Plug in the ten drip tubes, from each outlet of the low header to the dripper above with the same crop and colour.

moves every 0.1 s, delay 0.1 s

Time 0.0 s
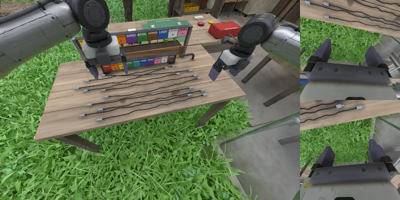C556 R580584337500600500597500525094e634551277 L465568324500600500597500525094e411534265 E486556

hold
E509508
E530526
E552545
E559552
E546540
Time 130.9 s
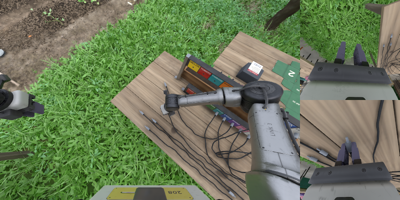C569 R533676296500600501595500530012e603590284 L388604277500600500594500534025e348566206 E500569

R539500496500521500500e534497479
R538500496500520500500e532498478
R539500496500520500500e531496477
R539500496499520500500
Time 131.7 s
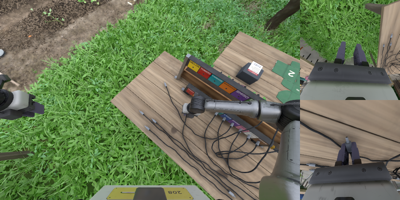C569 R566676293500600501596500471012e629587263 L388604277500600500594500534025e348566206 E500569

R539498497500520500500e522491475
R539497498500520500500e520491475
R540496500500520500500e519491474
R540495502500519500500e517490475
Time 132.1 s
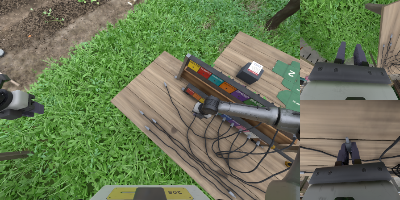C569 R582675292500600500583500445012e638583253 L388604277500600500594500534025e348566206 E500569

R536496505500514500500e512491482
R529497508500508500500
R516499506
hold
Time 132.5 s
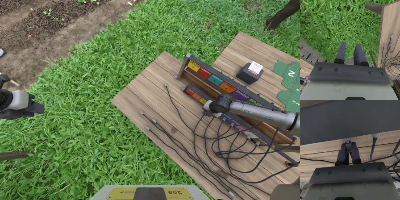C569 R594673294500600500575500434012e641581247 L388604277500600500594500534025e348566206 E500569

R500500500
R500500500
R501500501
R503501503
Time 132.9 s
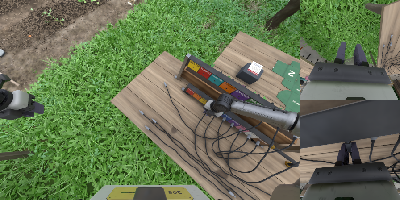C569 R594673294500600500575500434012e641581247 L388604277500600500594500534025e348566206 E500569

R505501506
R508500509
R510500512
R512498514
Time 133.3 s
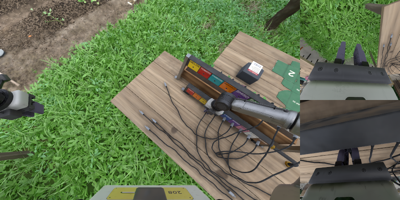C569 R597674298500600500575500434012e641581248 L388604277500600500594500534025e348566206 E500569

R513496515501500499500
R513495516
R513495516
R513495515
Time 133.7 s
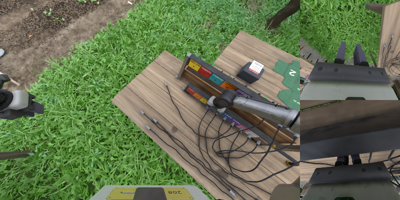C569 R599674300499600498575500434012e641580249 L388603277500600500594500534025e348566207 E500569

R512495514
R506497507
R500499500
R498500499502500499500
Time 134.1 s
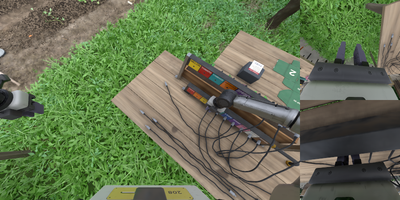C569 R598674299500600500575500434012e641581248 L388604277500600500594500534025e348566206 E500569

hold
hold
R499499499500500500513
hold
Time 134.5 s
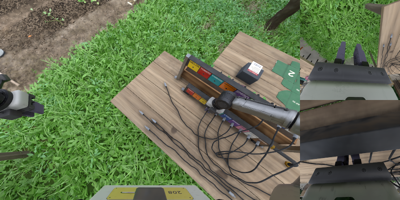C569 R598674299500600500575500434012e641581248 L388604277500600500594500534025e348566206 E500569

hold
hold
hold
hold
R496491495
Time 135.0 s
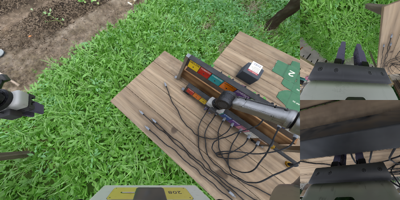C569 R598674299500600500575500434025e641581247 L388604277500600500594500534025e348566206 E500569

R489480490
R478474484500498500500
R466475484500495500500e500492503
R456482499500491500500e488497523
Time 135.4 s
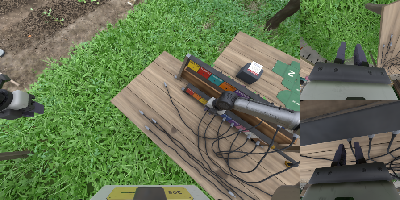C569 R591666294500600500576500436025e642578246 L388604277500600500594500534025e348566206 E500569

R451490518500486500500e477501540
R449495530500484500500
R451496533500483500500
R453496534500483500500
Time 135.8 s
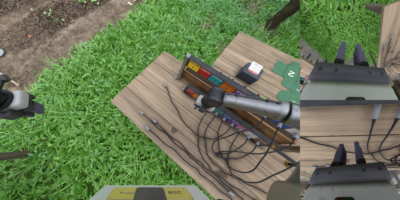C569 R572662301500600501587500452025e631580263 L388604277500600500594500534025e348566206 E500569

R455496536500483500500
R457497539500483500500
R459498542500483500500e457499536
R463499544500483500500
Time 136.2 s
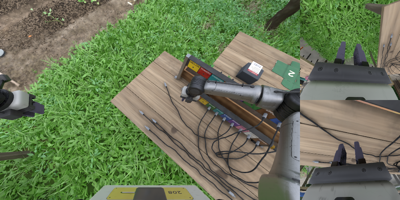C569 R553660316500600500597500475025e614581279 L388604277500600500594500534025e348566206 E500569

R465499546500483500500
R467501547500482500500
R469505547500482500500
R472514543501481500500
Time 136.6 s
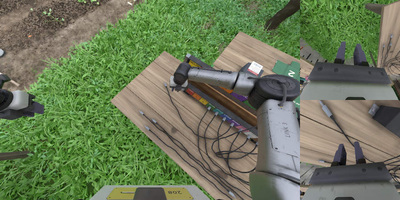C569 R539660336501600500600499500025e595583290 L388604277500600500594500534025e348566206 E500569

R477523536501481500500
R486528521501484500500
R495528509500489500500e479516501
R502519502500494500500
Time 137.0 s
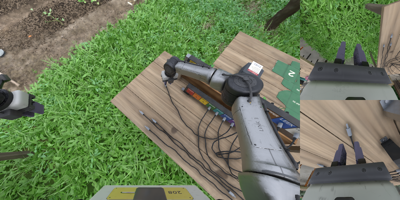C569 R530669348500600500597500524025e580591293 L388604277500600500594500534025e348566206 E500569

R502508500
R501501500501500500500
hold
hold
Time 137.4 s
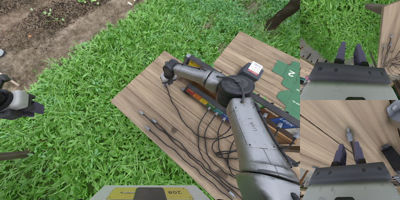C569 R531673348500600500596500527025e580592292 L388604277500600500594500534025e348566206 E500569

R501511501500499500500
R502521501
R501528500500499500500
R500525500500499500500
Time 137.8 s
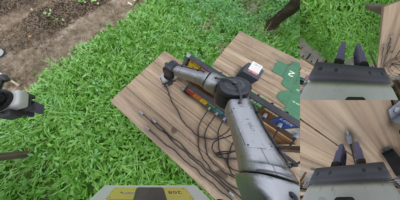C569 R531678348500600500596500528025e577596292 L388604277500600500594500534025e348566206 E500569

R500516500
hold
hold
R500500500500500500475
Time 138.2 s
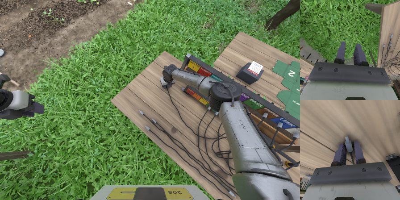C569 R531684348500600500596500529025e575599291 L388604277500600500594500534025e348566206 E500569

hold
hold
hold
hold
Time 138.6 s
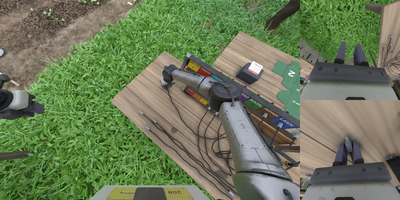C569 R531684348500600500596500529013e575599291 L388604277500600500594500534025e348566206 E500569

hold
hold
hold
R501488500
R502475498500501500500e515481504
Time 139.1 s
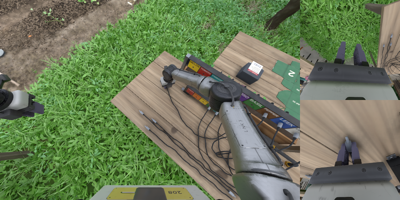C569 R531683348500600500596500529012e576598291 L388604277500600500594500534025e348566206 E500569

R509463492500505500500e529472503
R515457484500509500500e539469499
R520454478500512500500e545468494
R522454475500513500500e545469490
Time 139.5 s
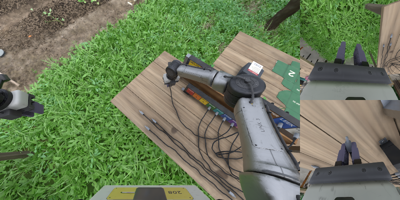C569 R536666343500600501598500518012e590586291 L388604277500600500594500534025e348566206 E500569

R523455474499513500500e543470487
R524455473499514500500e540473485
R526458472499514500500e539474482
R528461470499514500500e541476477
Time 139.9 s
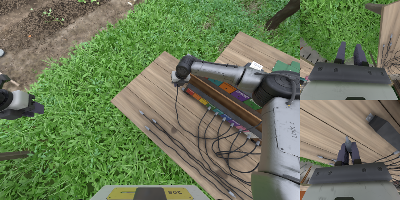C569 R546647332500600501600500499012e607574285 L388604277500600500594500534025e348566206 E500569

R531465467499514500500e541479473
R533469465499515500500e541483469
R535473464499515500500e541485465
R536477463499514500500e539489463
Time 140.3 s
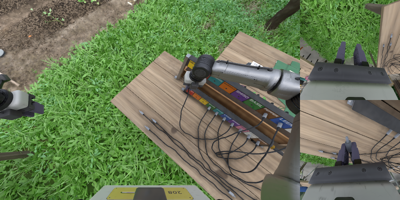C569 R559634318500600501598500479012e624567272 L388604277500600500594500534025e348566206 E500569

R538480462499514500500e537491458
R539482462500514500500e535492455
R540484462500514500500
R540485463500514500500
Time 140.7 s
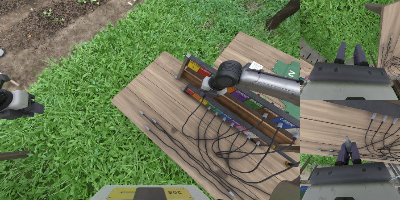C569 R575626302500600501592500460012e639564254 L388604277500600500594500534025e348566206 E500569

R543489465499514500500
R546494469499514500500
R548504479499514500500
R548513490500513500500
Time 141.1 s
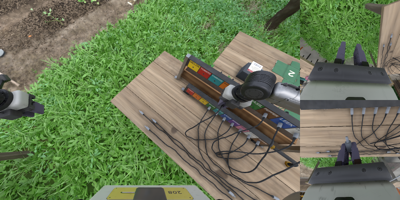C569 R594624290500600500582500442012e649565231 L388604277500600500594500534025e348566206 E500569

R542518503500510500500
R535518512500506500500
R526515517500503499500
R518511516
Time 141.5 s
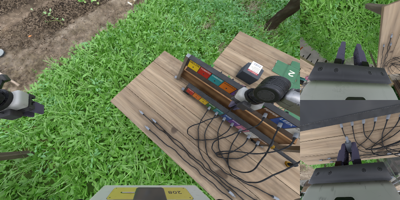C569 R609631293500600500575500434012e651567225 L388604277500600500594500534025e348566206 E500569

R509506510
R503502504
hold
hold
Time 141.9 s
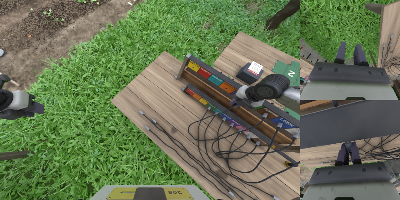C569 R611633296500600500575500434012e650567227 L388604277500600500594500534025e348566206 E500569

hold
R502500503
R505500507
R508499510
R509499511
R511498513
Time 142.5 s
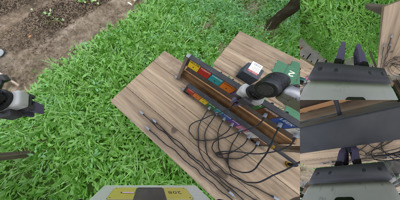C569 R613633298500600500575500434012e650567229 L388604277500600500594500534025e348566206 E500569

R513496516
R513495516502500499500
R513495515
R513494515
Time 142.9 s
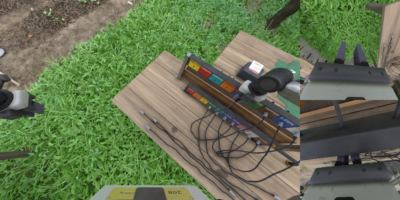C569 R615633301499600498575499434012e650567231 L388604277500600500594500534025e348566207 E500569

R512495514e500496503
R505497507
R499499500503500498500
R498499498502500499500
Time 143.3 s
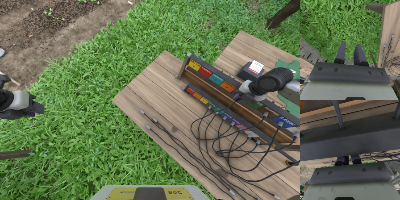C569 R615633301499600499575500434012e650567230 L388604277500600500594500534025e348566207 E500569

hold
R498499499
hold
R498499499501500500513
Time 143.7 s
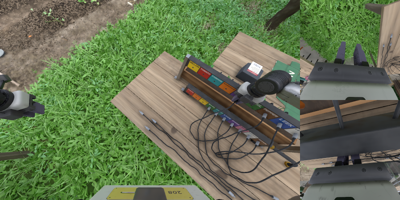C569 R615633300500600500575500434012e649567229 L388604277500600500594500534025e348566206 E500569

hold
hold
hold
hold
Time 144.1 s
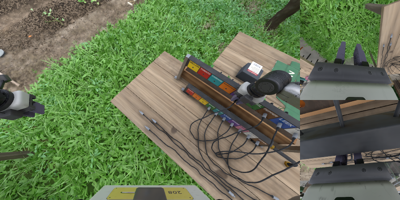C569 R614633300500600500575501434025e650567229 L388604277500600500594500534025e348566206 E500569

hold
hold
hold
R496490495
R490479489
